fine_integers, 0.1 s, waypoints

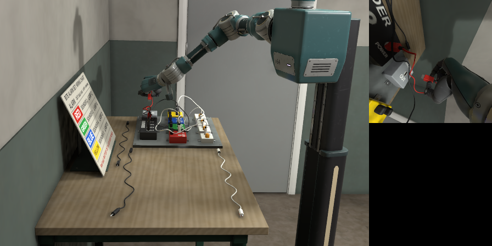R 399 -708 116, -15 -76 -63, 98 -19 0, 4, tips 18 33 106, 18 60 108, 6 45 63, -10 43 56, -22 42 51. Base. Camera 774 1261 591, -26 -92 -29, -97 26 3
39896,-70807,11558,18756,15427,-8981,445,1839,3291,10596,1813,5983,10780,628,4489,6308,-970,4308,5573,-2185,4159,5086,0,0,0

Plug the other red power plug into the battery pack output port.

39701,-71243,8520,18657,15231,-9132,0,1836,3640,10436,1915,5454,10524,627,4507,6320,-979,4327,5543,-2154,4158,5089,-6,-2,-1
